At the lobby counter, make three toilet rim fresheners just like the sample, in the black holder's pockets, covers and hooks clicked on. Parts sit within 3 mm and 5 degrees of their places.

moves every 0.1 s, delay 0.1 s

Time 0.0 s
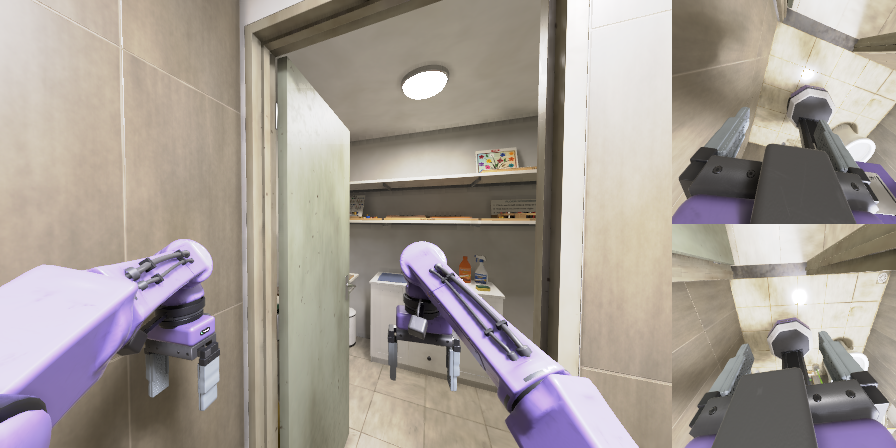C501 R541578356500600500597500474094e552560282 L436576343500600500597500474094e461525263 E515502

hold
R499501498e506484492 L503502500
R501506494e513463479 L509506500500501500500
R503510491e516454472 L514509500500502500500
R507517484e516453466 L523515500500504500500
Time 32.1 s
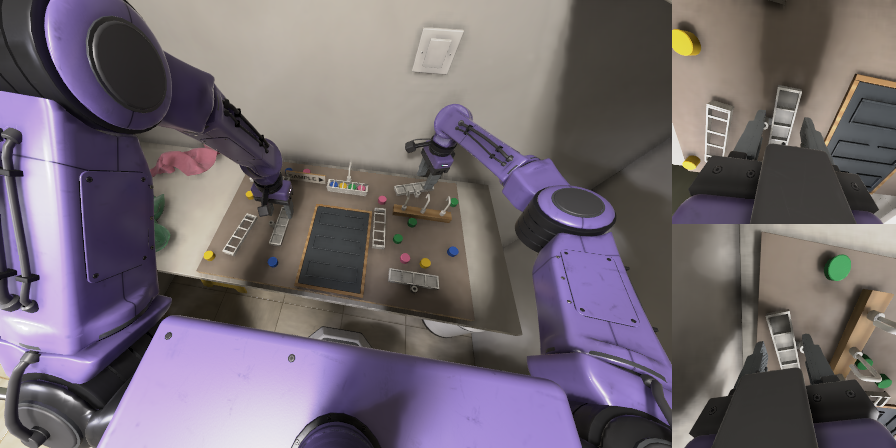C559 R575645379500600500517500401051e588576297 L458645346500600500599500483051e452521298 E509559

R501522501 L501521500
R501519502e493513502 L500518500
R501513501 L500512500500501500500
R500507500500500500480 L500508499500501500480
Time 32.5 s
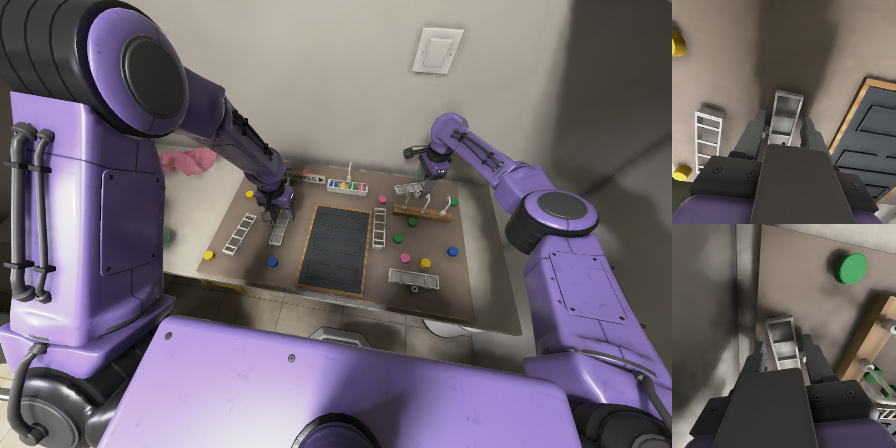C559 R575651379500600500518500402051e586579297 L459651346500600500599500483051e453525301 E509559

hold
hold
hold
R500500500 L500499500
R500492500 L500491500
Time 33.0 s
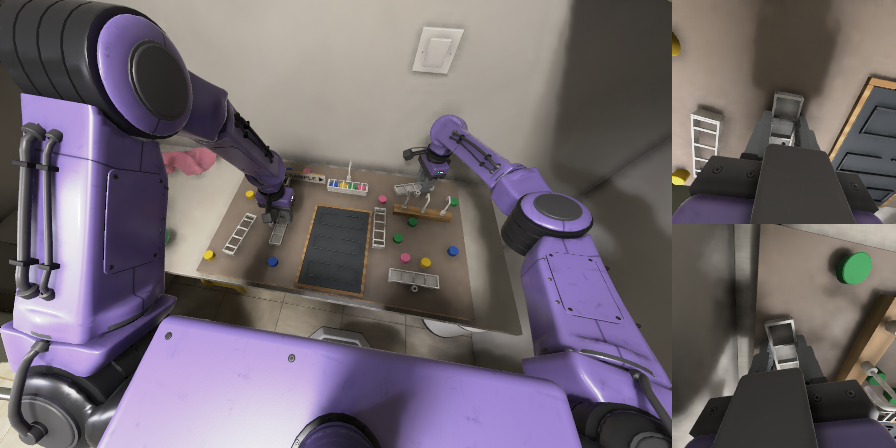C558 R575652379500600500518500402035e585581298 L459652346500600500598500483035e453526302 E509559

R499481499500499500500 L502481499500501500500
R493468496500492500500 L509475491500508500500
R484460492500483500500 L518475480500518500500
R474450488500474500500e515477495 L530479469500530500500
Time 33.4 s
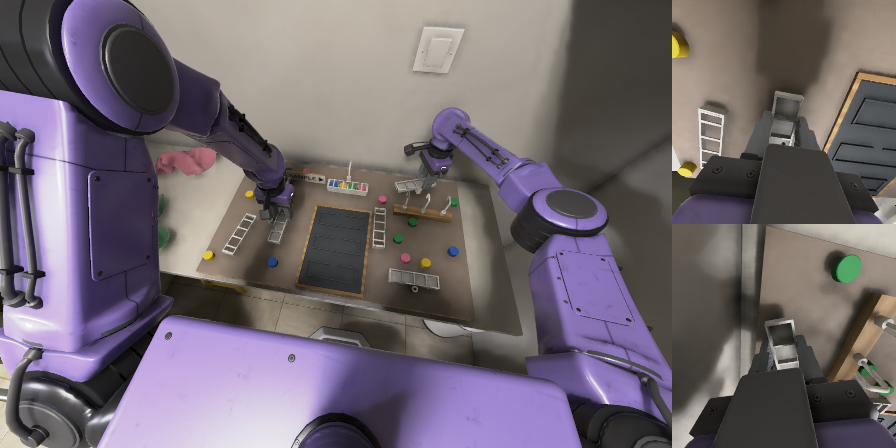C559 R574646378500600500523500403035e587578297 L460646344500600500598500478035e453522298 E509559

R467444485500467500500e512476496 L538484461499539500500
R461452482500459500500e509481497 L544491456499544500500
R456468480499454500500e504488497 L546496454499546500500
R451485478499449500500e500498499 L546499453500547500500
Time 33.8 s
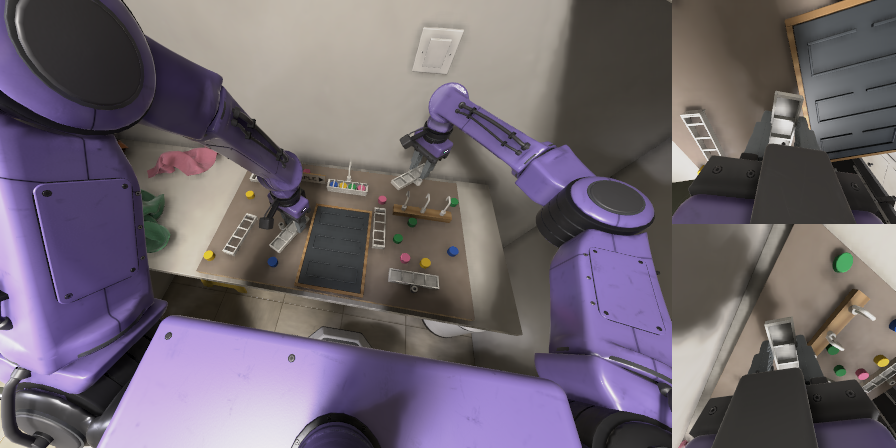C558 R562629374500600501559500420035e592570295 L473641332500600500578500438035e455516291 E509559

R449494478499448500500e496502501 L546500453500548500500
R449499478499447500500e493507503 L547500453500548500500
R448500477499447501500e490508505 L546500453499547500500
R448500477500447501500e489507505 L542501457499542499500
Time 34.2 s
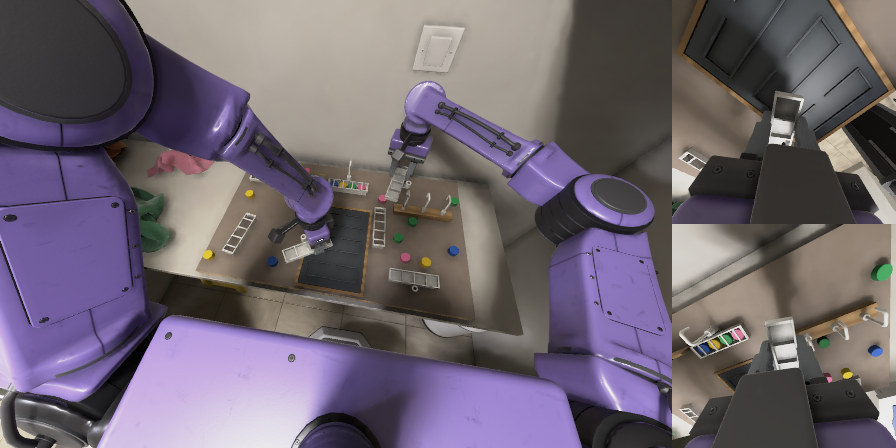C559 R545626366501600500595499469035e592569296 L489641315499600501532501405035e460513284 E509559

R449501477500447500500e485508507 L536503463499536499500
R448500478500447500500e482507507 L527505473499527499500
R448500478500447500500e478509507 L519507481499519500500
R448500478500447500500e477510507 L511508489500512500500
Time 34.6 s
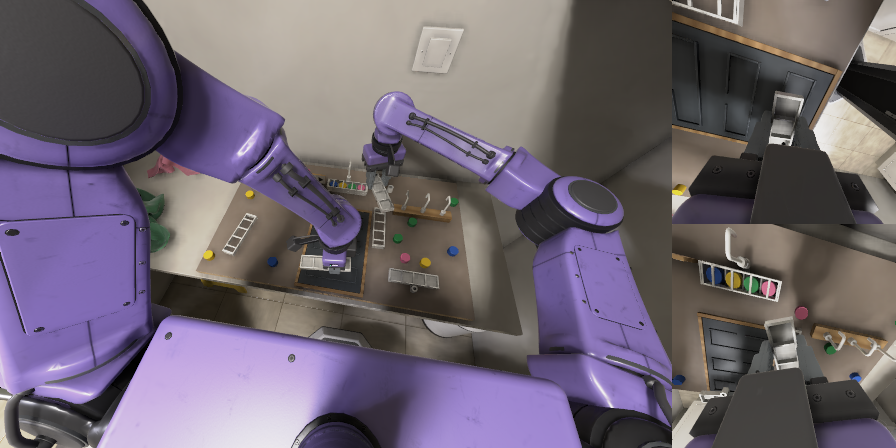C558 R527626358500600500595500532035e587572298 L501642303500600500491500400035e465513282 E509559

R449502477500447500500e475511507 L507506493500507500500
R451511478500449500500e473518506
R454521479500453500500e473524504
R460533483500460500500
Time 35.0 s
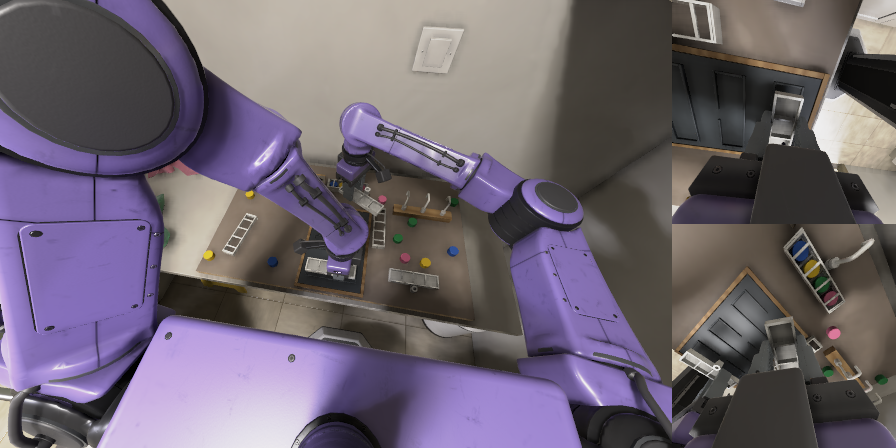C559 R510628351500600500559500581035e578576300 L503644301500600500482500402035e468515282 E509559

R468539486500468500500
R478537490500477501500
R485529493500483501500
R491518496500490501500
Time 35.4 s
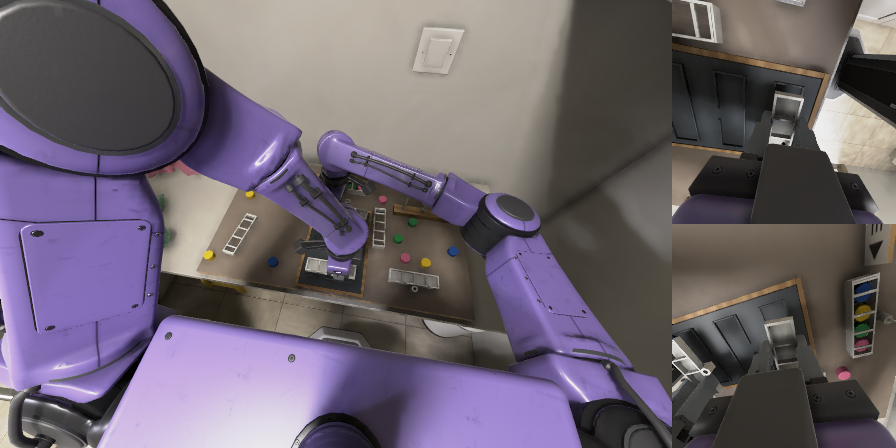C559 R500641346500600500525500597035e571585300 L503644301500600500483500402035e469515282 E509559

R494510497500494500500
Re497506499
R499502499
hold
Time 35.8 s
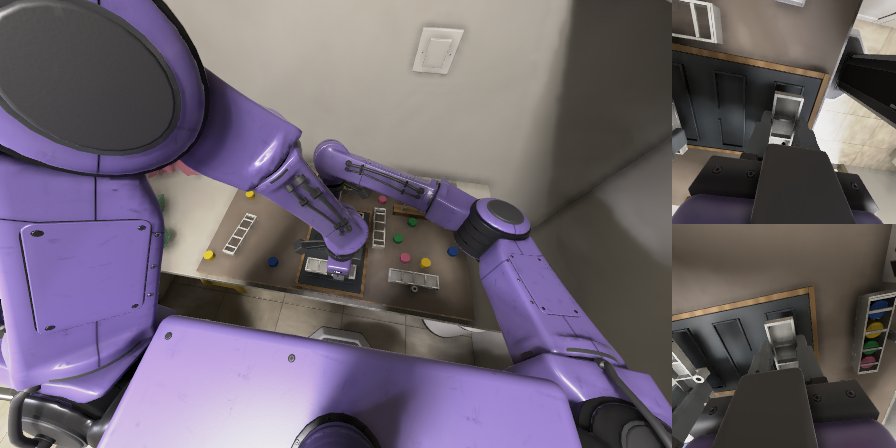C559 R498644345500600500518500598035e569588300 L503644301500600500483500402035e469515282 E509559

hold
R500500500500499500500
hold
hold
hold
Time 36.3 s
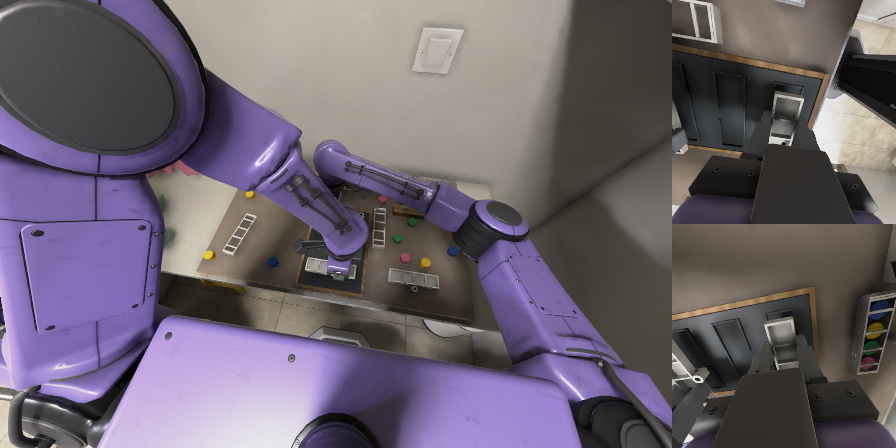C559 R498645345500600500517500599035e568589300 L503644301500600500483500402035e469515283 E509559

Le496501504
Le489503511
R500499500 Le483505518
Le479507522
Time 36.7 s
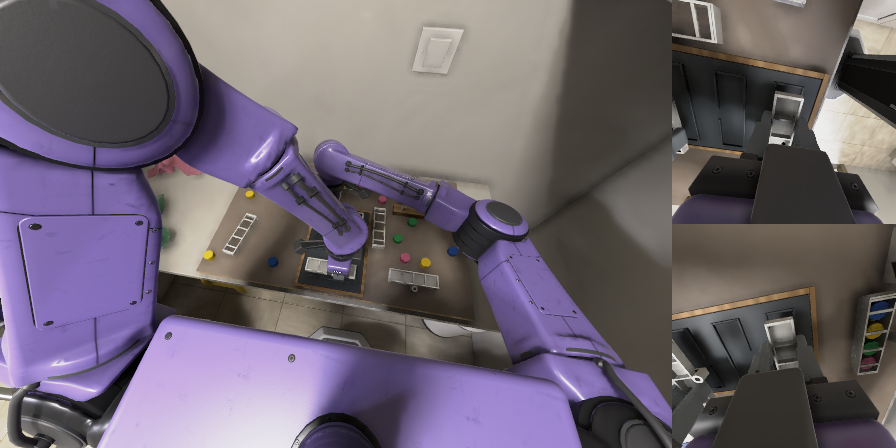C558 R498644345500600500517500599035e568589300 L503644301500600500483500401035e467515284 E509559

Le477509524
R500500500 Le476511525
R501504500503500498500 L502504501503500498500e488508516
R503510501508500496500 L504509501508499496500e510502498
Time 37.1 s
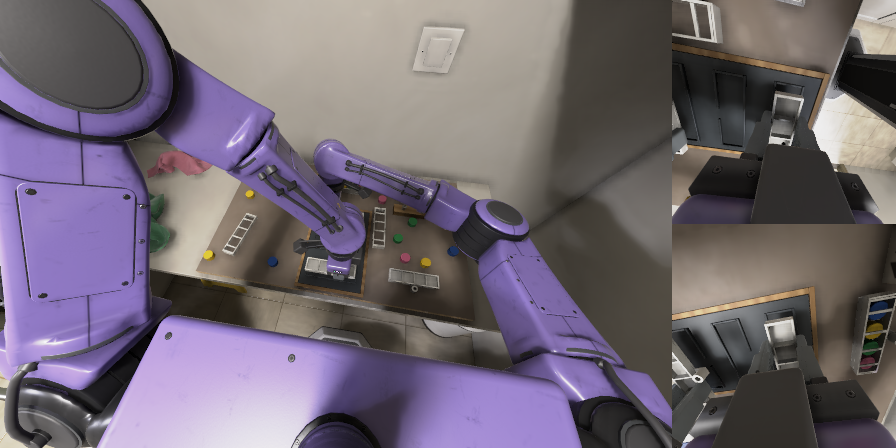C559 R498644345500600500517500599035e568589300 L503644301500600500483500401035e460518292 E509559

R503514501510500495500 L505513500510499495500e527496483
R503514500509500496500 L503513499509500496500e533495476
R499509498506500498500 L500509497
R496506496 L495505496
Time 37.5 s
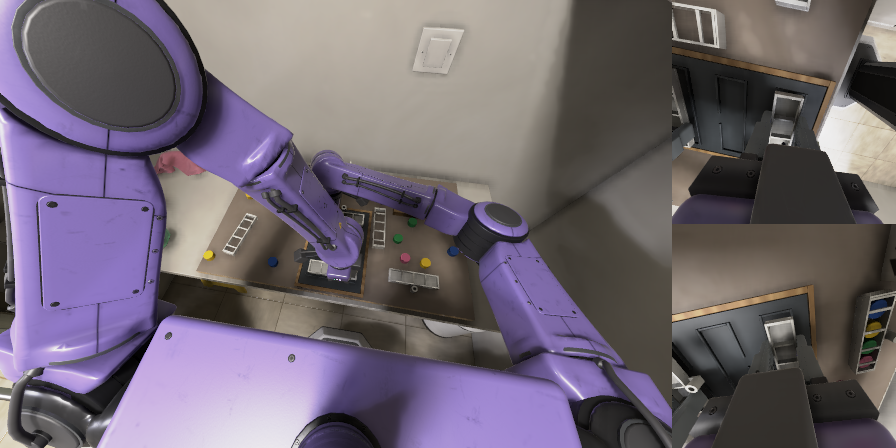C558 R498649346505599510517489598035e569590300 L504648301505599510483511402035e465518289 E509559

R494504497498500501500 L494503497498500500500
R496504499493500503500 L496504499494500502500
R499504500491500504500 L500505501491499504500
R502504501491500504510 L502505502491500505510
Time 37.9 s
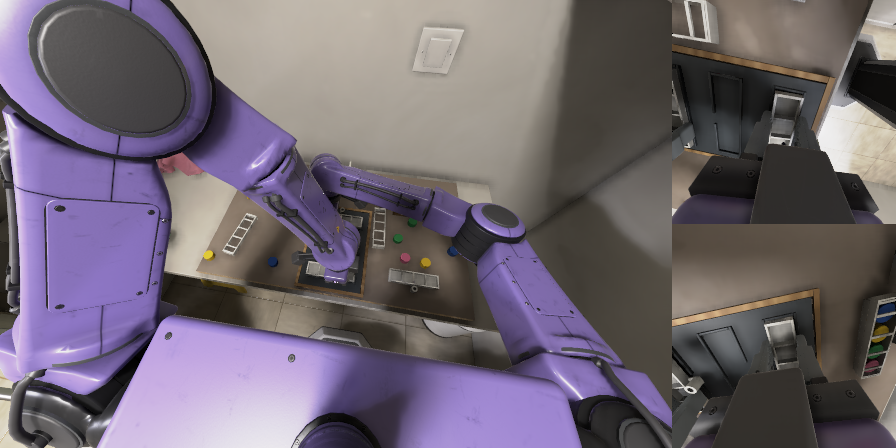C558 R497650345504600509517491598035e568591299 L503649300505600509483510402036e467518289 E509559

R502502501494500503509 L502504502494500503509
R502502501 L501502501497500502500
hold
hold
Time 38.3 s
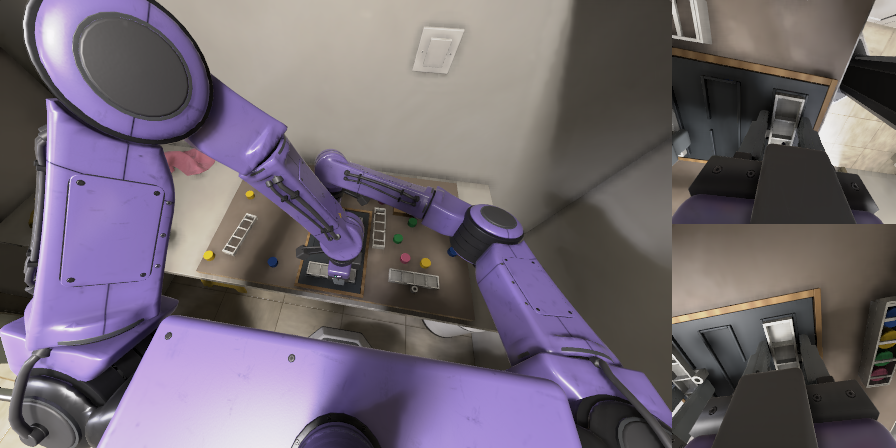C559 R498651345500600500517500599044e568592299 L504651301500600500483500401044e461524297 E509559

R500493500 L500493499
R500483500e502494501 L500484499
R508476497500502500500e512490501 L500482500
R519475493500506500500e523489500
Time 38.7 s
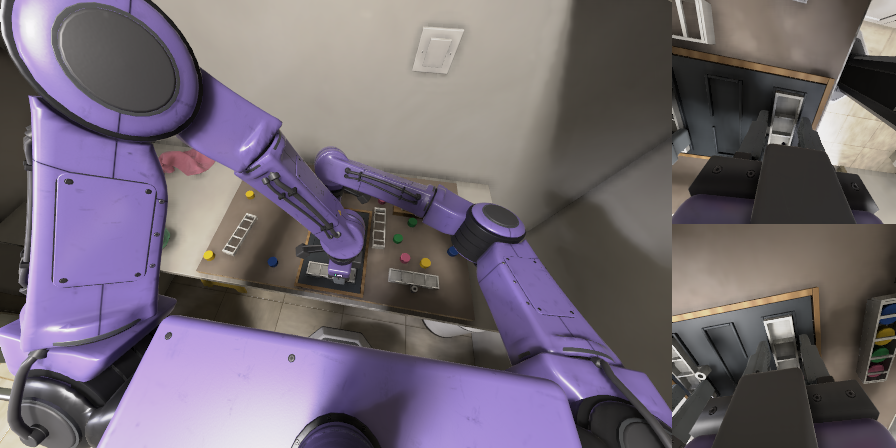C559 R498648345500600500517500599044e568591299 L504648301500600500483500401044e460523297 E509559

R535481487500511500500e539490496
R549489483500515500500e552492490 L501499500
R559495480500518500500e559494484 L500491502500499500500
R563499478499519500497e561495478 L499479505500498500500
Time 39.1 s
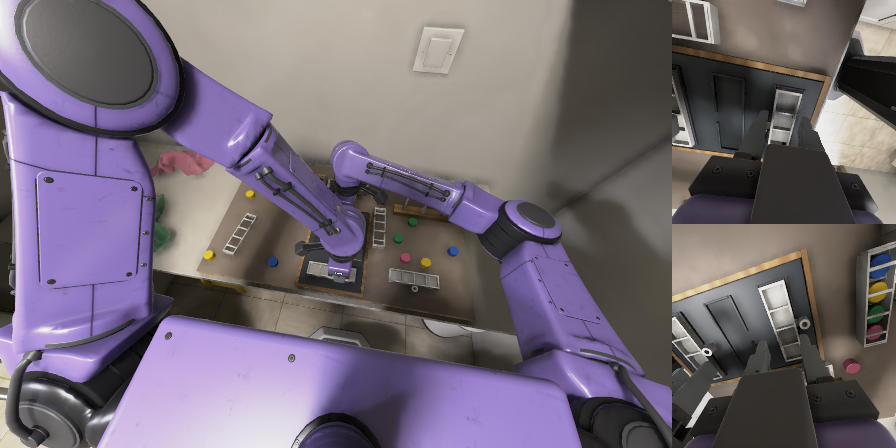C559 R510642341500600501530499596044e580587298 L504646301500600500483500401044e458521296 E509559

R564500477499520500500e559495473 L493477522500491500500
R563500477499520499500e556494469 L486485542500482500500
R558501479499518499500e548495469 L479495561500474500500
R552503482499516499500e540497470 L477500570500471500497
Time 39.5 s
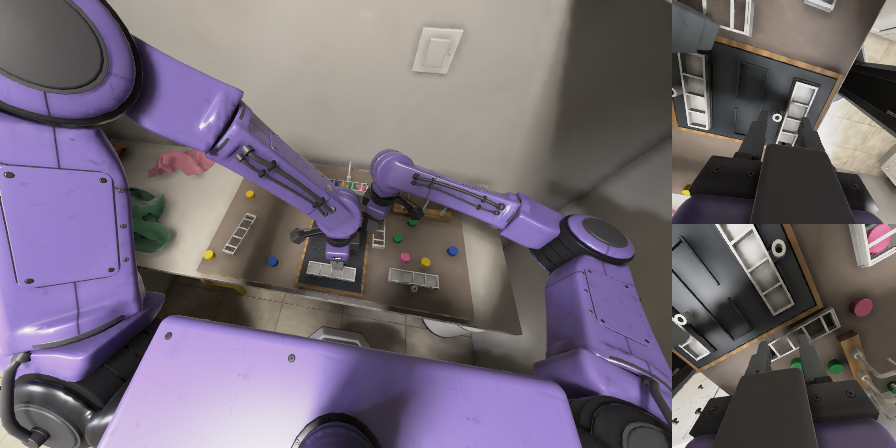C558 R531641334500600501551499586041e600586290 L501640310500600500496500400044e451519297 E509559

R540506486499512500500 L476500572500470500500
R529509490499509500500 L476500572500470500500
R517508493499506500500 L476500571500470500500
R510506496 L476500571501470500500
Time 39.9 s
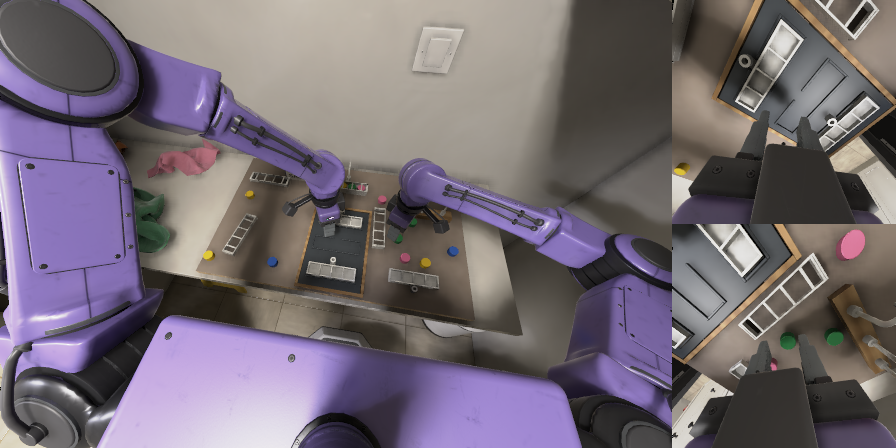C559 R544643329499600501562500578041e612585280 L493640334500600499531499405041e444524302 E509559

R505503498 L477500572501470501500e496523518
L477500572501470501500
R501501500 L478500571501470500500
L477500571501470500500
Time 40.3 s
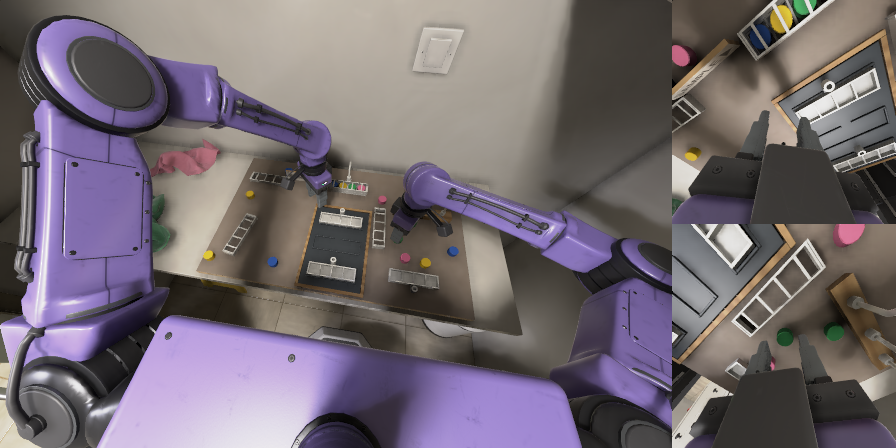C559 R546645328500600500564500577041e614585278 L485640358500600499563499422041e442532308 E509559

L477500571501470500500
L477500571501470500500
L480500566501472500500
L483500558501476500500
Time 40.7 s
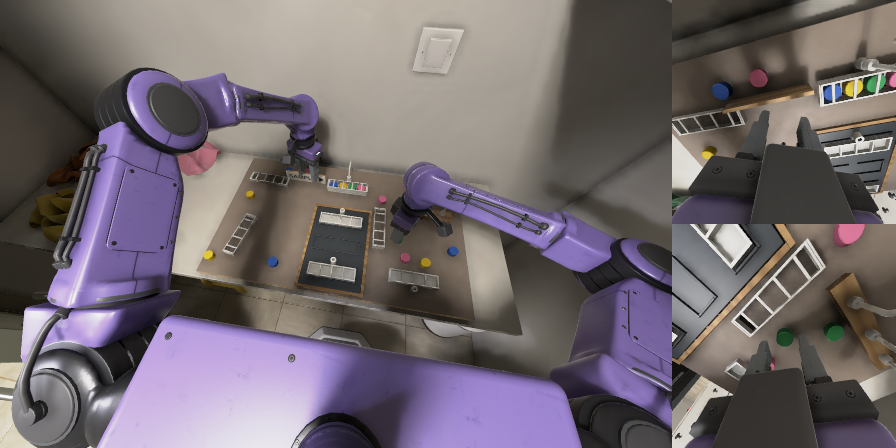C559 R547645328500600500564500577041e614585278 L477640383500600499586499449041e444545315 E509559

L489505540501483500500
L495512521
L499515507
L501513501
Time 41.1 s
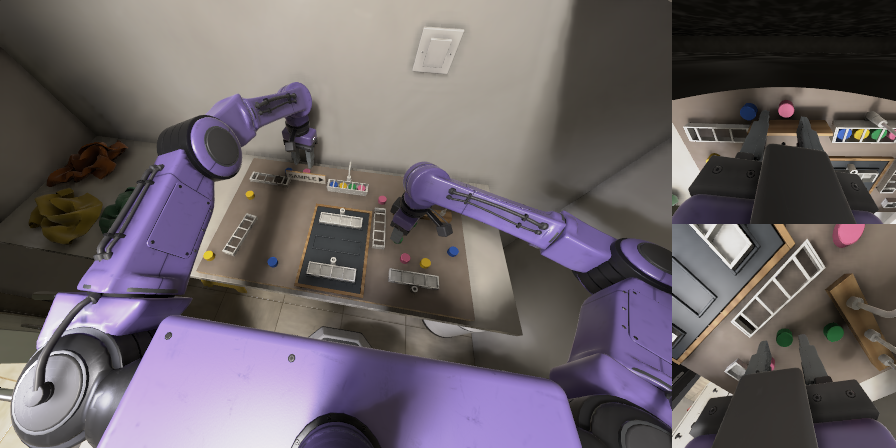C559 R547645328500600500564500577041e614585278 L473642395500600499594499466041e448562319 E509559

hold
L501503500
hold
hold
hold
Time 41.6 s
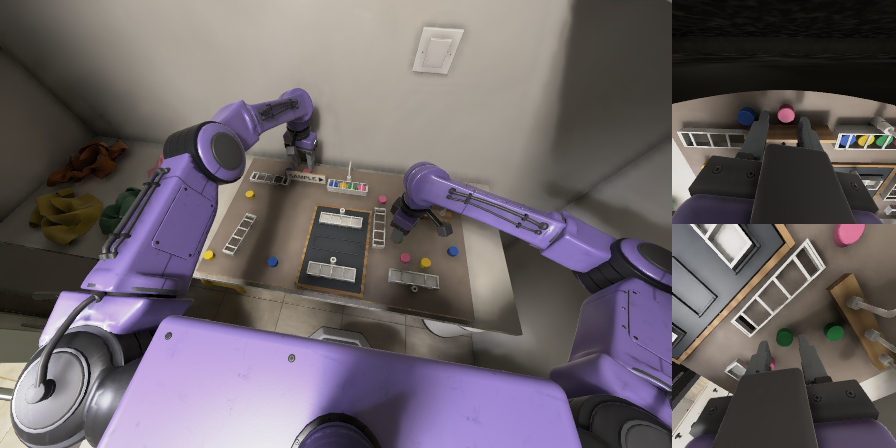C559 R546645328500600500564500577041e614585278 L473645396500600500594500466041e449564319 E509559

R501506499 L502506499
R501512499 L503512498
R501517499 L503517498
R501516500 L502516499
R500512500 L500512500
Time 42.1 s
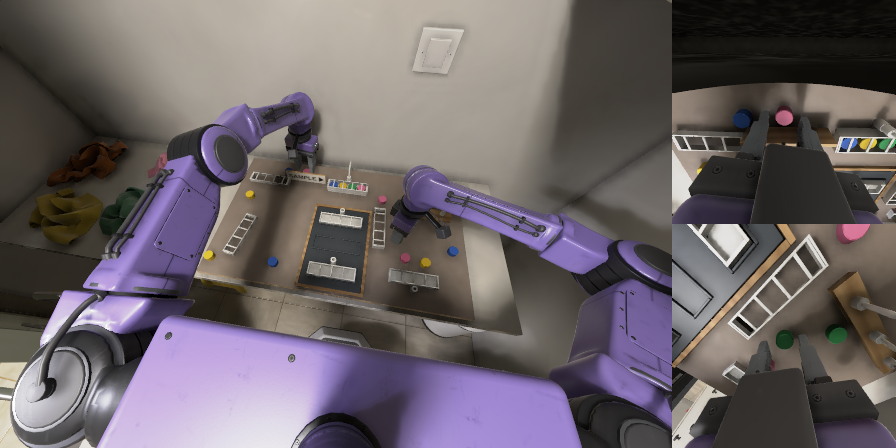C558 R547647328500600500564500577041e614587278 L473647395500600500594500466041e450566319 E509559

R500507500e499507499 L500508500
hold
hold
hold
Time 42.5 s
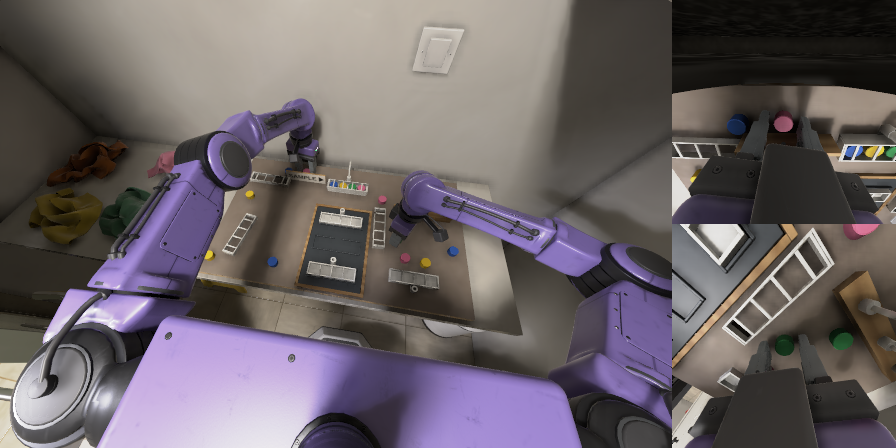C559 R547651328500600500564500577041e614589278 L474651395500600500594500466041e450568319 E509559

R500500500500501500482 L500499500500500500482
hold
hold
hold
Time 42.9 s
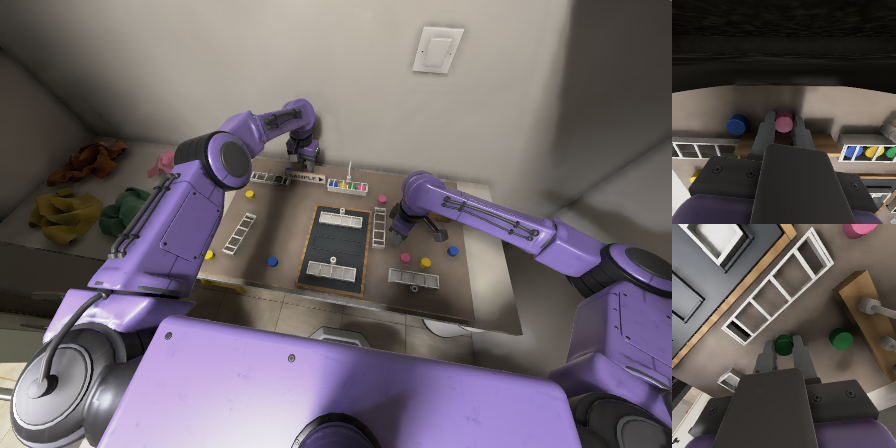C559 R547651328500600500564500577026e614589278 L474651395500600500594500466026e450568319 E509559

R500499500 L499498500
R500491500 L499490500
R498481500500499500500 L499483500
R488475504500498500500 L500483499
R476475509500497500500e483490519
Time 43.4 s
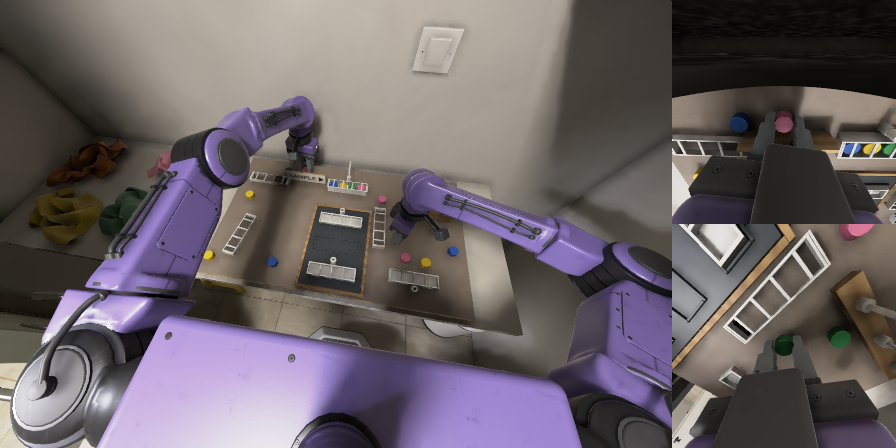C559 R547649328500600500564500576026e614587278 L474649395500600500594500466026e450566319 E509559

R460478515500495500500e471493528
R449481521500494500500e458494535
R440487524500492500500e449496537
R438493525500492500500e444499534
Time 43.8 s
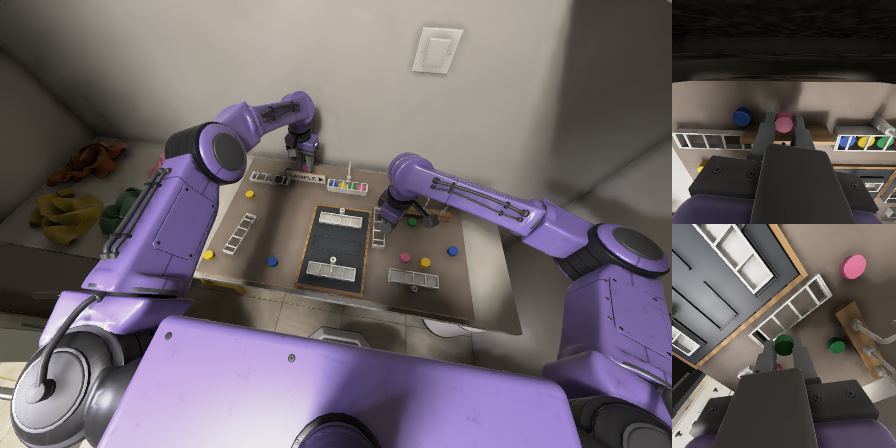C558 R538642332500600500561500579026e606584286 L474646395500600500594500466026e449564319 E509559

R442498522500492500500e446503527
R450500519501493500500
R462504514501495500500
R474507510
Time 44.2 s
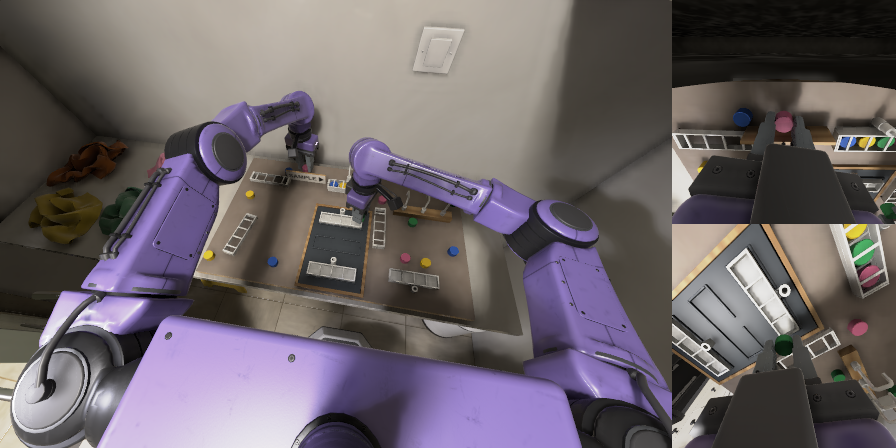C559 R516639340500600499553501585026e587584296 L474646395500600500594500466026e450564319 E509559

R485507506501498501500
R492506504
hold
hold
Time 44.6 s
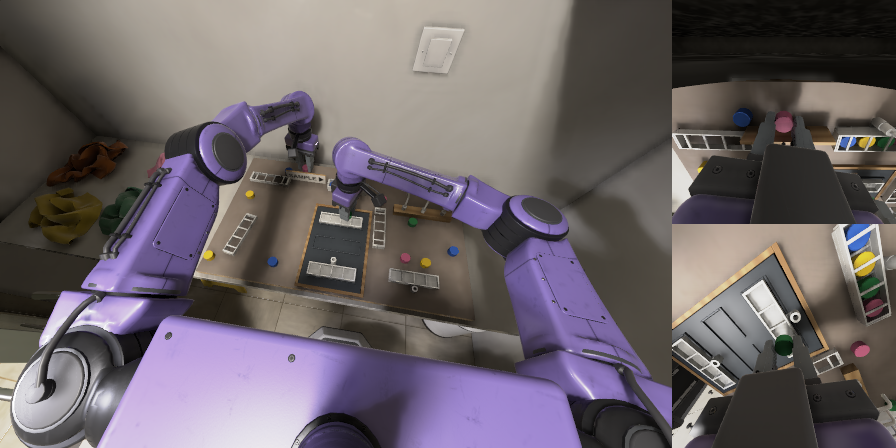C559 R509641343500600500550500587026e580585299 L474646395500600500594500466026e450564319 E509559

hold
hold
hold
R499508499
R499515499e497511499
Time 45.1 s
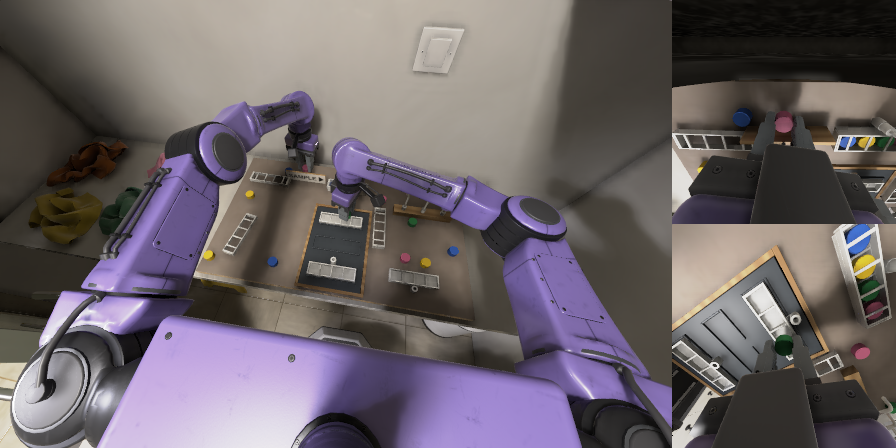C559 R508642343500600500550500587026e580585299 L474646395500600500594500466026e450564319 E509559

R498519499
R499516499
R499512500
R500508499500500500508
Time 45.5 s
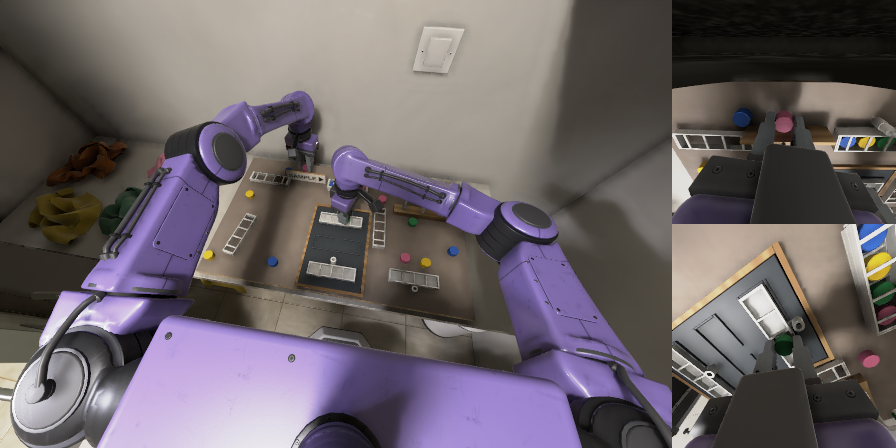C559 R508647343500600500550500587026e579588298 L474646395500600500594500466026e450564319 E509559

R500504500
hold
hold
L500498500
L500488500
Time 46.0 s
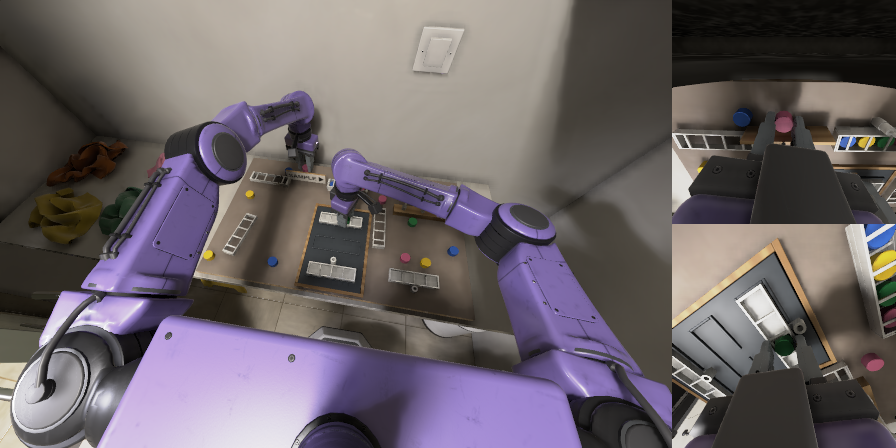C559 R508649343500600500550500587034e579589298 L474646395500600500594500466026e449564319 E509559

R500498500 L502477498500501500500
R500490500 L509472489500506500500
R502480499e503491501 L518475476500514500500
R513476495e514489498 L530484461500523500500e495455489
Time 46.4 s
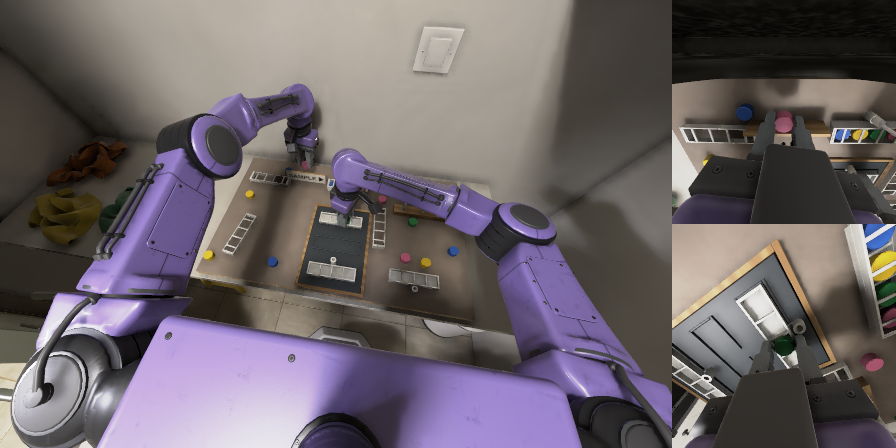C559 R508648343500600500550500587034e579589298 L474640394500600500593500464026e449559318 E509559

R527479490500500500508e528491493 L539492449500531500500e498457486
R546488485e544494486 L546497442500535500500e501464486
R559494481e554497478 L548499440499536500500
R567498479e559499470 L548499440499536501500
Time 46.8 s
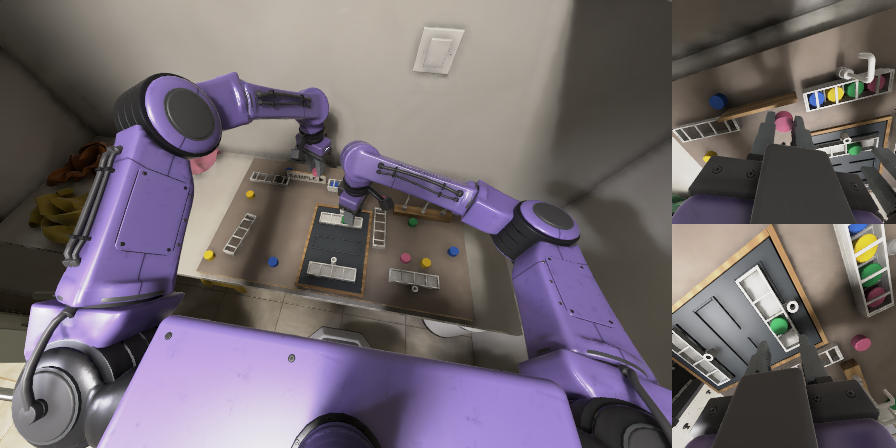C559 R515641340500600500550500587042e587586296 L486637379500600501577500437026e448544314 E509559

R569500477e559499464 L547500439499536500500
R570500477e556499459 L546500439500537500500
R570501476e552498455 L545500440499536500500
R570500476e548497451 L541500446499532500500
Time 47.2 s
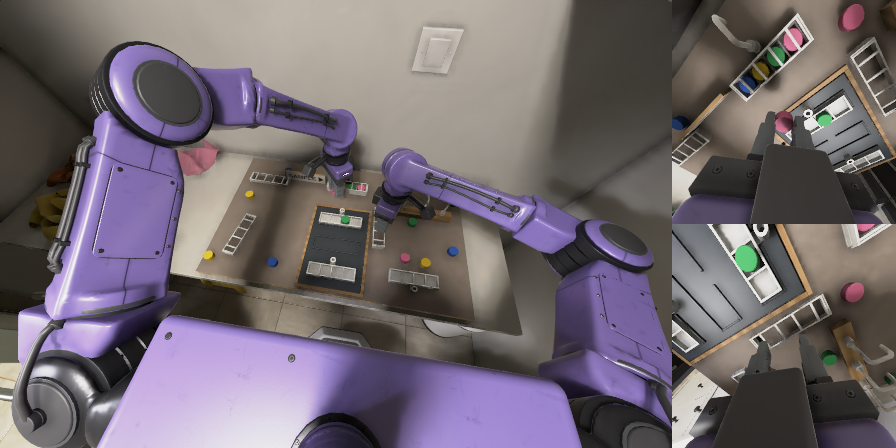C559 R538641333499600501550500587042e607585285 L502637359500600500544500410026e451536310 E509559

R570501477e543495449 L535501455499527500500
R570501477e539493446 L522508471500517500500
R569501477e533493445 L510514486
R562502480 L502515497
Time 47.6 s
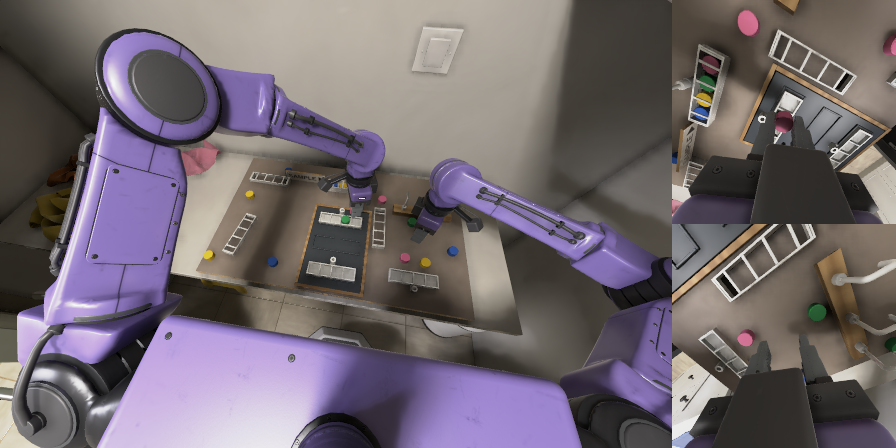C558 R561641326499600501550500587042e623584268 L515637343499600500511500401026e456534307 E509559

R552505483 L499512500
R538509487
R527510491
R517509494
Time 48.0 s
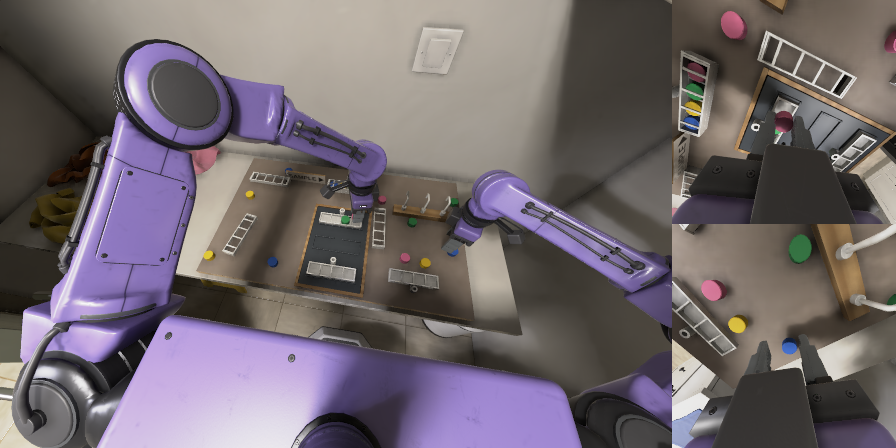C559 R581642319499600500550500587042e630582252 L516642342500600500509500400026e458536308 E509559

R510506497
hold
hold
hold
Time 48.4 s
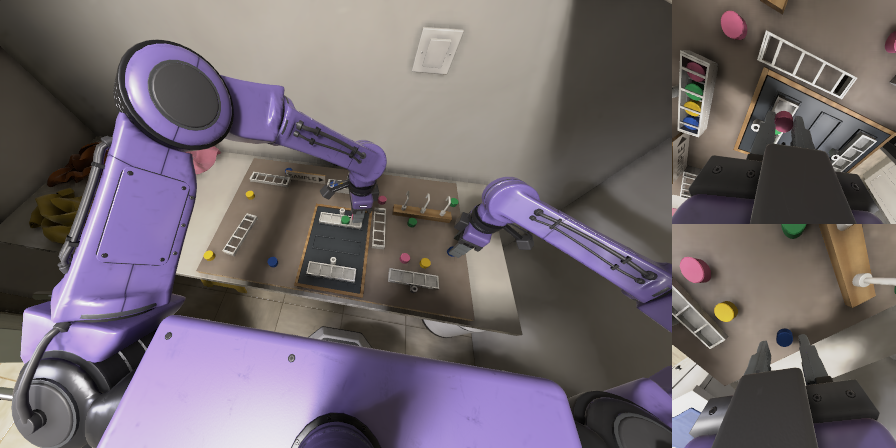C559 R585645318500600500550500587042e632581248 L516642342500600500509500400026e458536308 E509559

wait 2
R501506499 L501508500
R501512499 L501515500
R501517499 L501519500500501500500
R500516500 L500517500
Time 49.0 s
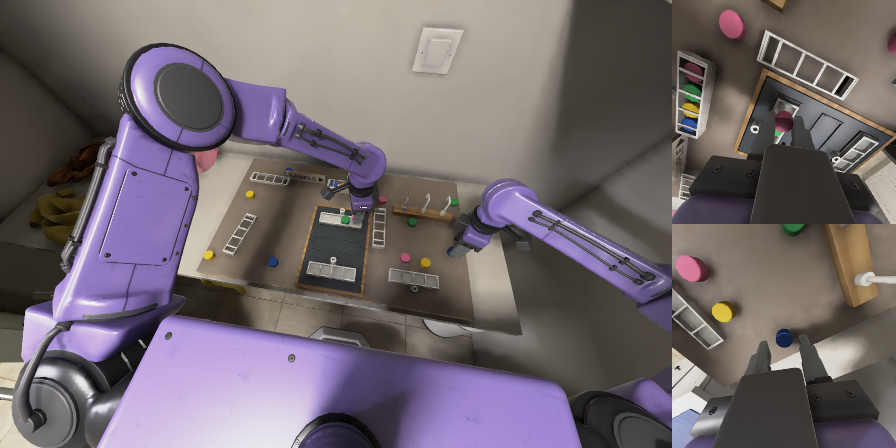C558 R586647318500600500550500587042e632582248 L516644342500600500510500400026e459537308 E509559

R500512500 L500512500
R499507500500500500481 L500508500500500500508
L500504500
hold
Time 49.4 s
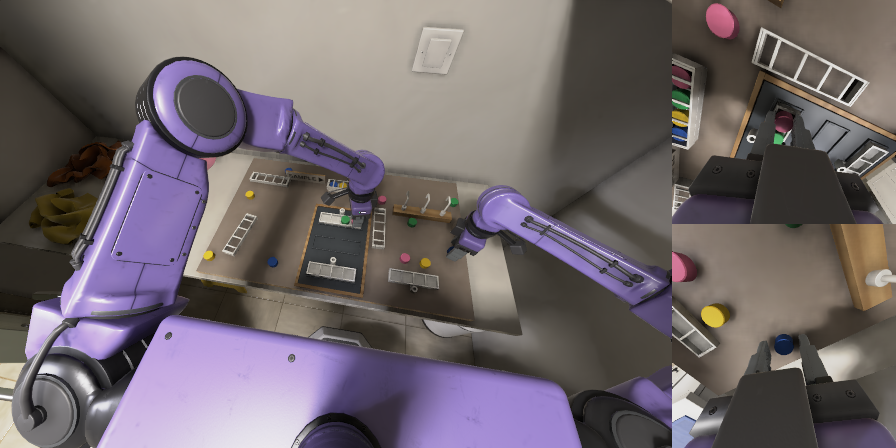C559 R586651318500600500550500587040e631583248 L516649342500600500509500400027e460540309 E509559

hold
R500499500 L500498500
R500491500 L500490500
R498481500 L498480500
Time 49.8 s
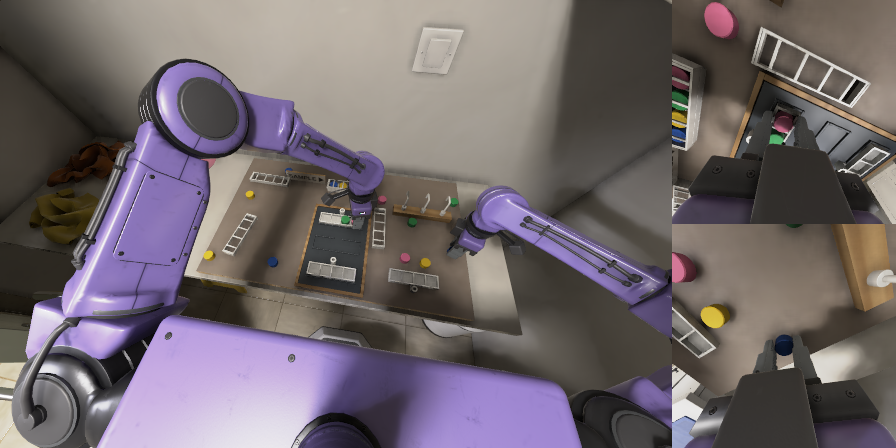C559 R585651318500600500550500587026e631583249 L516649342500600500509500400034e460540309 E509559

R487474503e498498508 L487476504
R473473508e494502519 L473479508500499500508
R455476514 L455487514
R442479519 L442494519499498500500
